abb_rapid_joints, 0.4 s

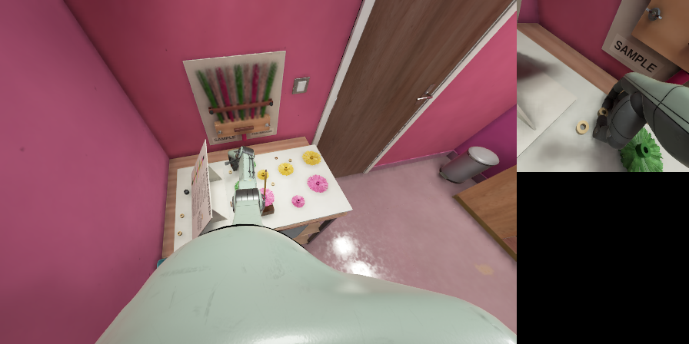R joints 9 37 40 26 -47 -28, 785 -18 12, -3 17 -98, 99 16 0, 6, tips 23 37 128, 24 72 129, 8 52 84, -13 49 75. Torso joints 730. Base. Head -14 55. Camera 100 -18 899, 56 -14 -82, -24 -97 0
MoveAbsJ [9.2,37.4,40.0,26.0,-46.7,-27.7], vmax, fine, tool0;
g_MoveTo 6.1;
Set_thumb [22.6,36.8,127.6];
Set_index [24.4,71.5,129.5];
Set_middle [8.3,52.5,84.3];
Set_ring [-13.4,48.6,74.7];
Set_torso [730.0];
Set_base [0.0,0.0,0.0];
Set_head [-14.0,55.1];

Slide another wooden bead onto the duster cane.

MoveAbsJ [9.2,37.5,40.0,26.0,-46.7,-27.7], vmax, fine, tool0;
g_MoveTo 3.7;
Set_thumb [22.7,38.8,127.6];
Set_index [24.3,69.1,129.4];
Set_middle [8.3,52.5,80.2];
Set_ring [-13.4,49.7,70.7];
Set_torso [767.0];
Set_base [-0.2,0.0,0.0];
Set_head [-14.1,55.0];
